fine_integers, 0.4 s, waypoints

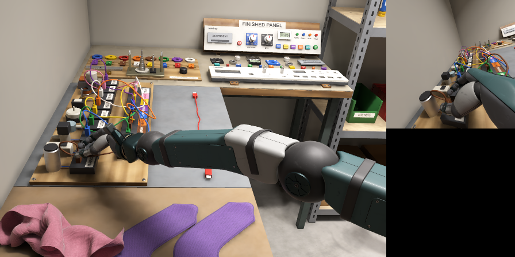R 893 341 71, 43 76 -49, 88 -48 3, 12, tips 15 28 124, 15 66 126, 7 44 74. Base. Camera 72 554 608, 72 -49 -49, -53 -85 6
89335,34121,7086,-20134,-12092,-12046,1230,1517,2777,12431,1537,6627,12551,651,4385,7439,0,0,0

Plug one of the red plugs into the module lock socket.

81711,22667,15163,-20976,-11134,-12515,1452,1522,2669,12433,1532,6675,12551,647,4380,7381,-1,0,0
